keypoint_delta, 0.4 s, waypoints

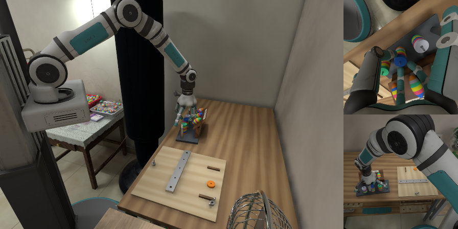R 87 530 973, 0 100 0, 97 0 -25, 35, tips 0 -27 146, 108 -35 133, 15 20 146, -15 20 146, -108 -35 133. Camera 612, 0 46 89, 100 -1 0

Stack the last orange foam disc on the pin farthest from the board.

R505435471492500503508500500t500497500i504498497m502504500r498504500l496499497
